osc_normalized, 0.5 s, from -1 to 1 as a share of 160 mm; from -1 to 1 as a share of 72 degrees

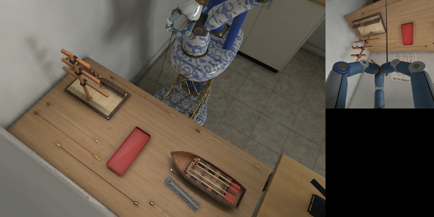R 382 4 535, 40 -39 -83, 73 68 3, 6, tips 0 -11 131, 10 5 131, -10 5 131. Base. Camera 964 316 1152, -42 -22 -88, -55 83 6

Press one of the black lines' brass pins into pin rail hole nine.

[0.279, 0.362, -0.001, 0.000, 0.000, 0.000, 1.00, 0.000, 0.000, 0.000, 0.000, 0.000, 0.000, 0.000, 0.000, 0.000, 0.000, 0.000, 0.000]
